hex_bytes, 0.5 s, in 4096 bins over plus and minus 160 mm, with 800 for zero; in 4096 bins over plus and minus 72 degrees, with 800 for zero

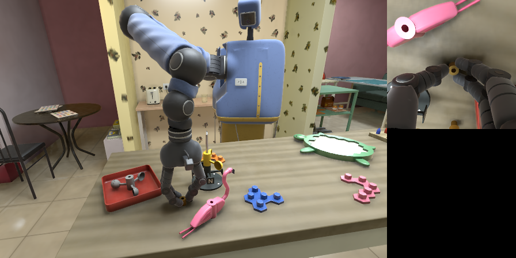R -41 375 476, 0 100 0, -97 0 -24, 8, tips 0 -16 177, 15 16 178, -15 14 178. Camera 403, -1 34 94, 100 4 0

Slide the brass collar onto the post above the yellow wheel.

7E47E2571800800800FFF8008008008007F37FE8007EE7FA
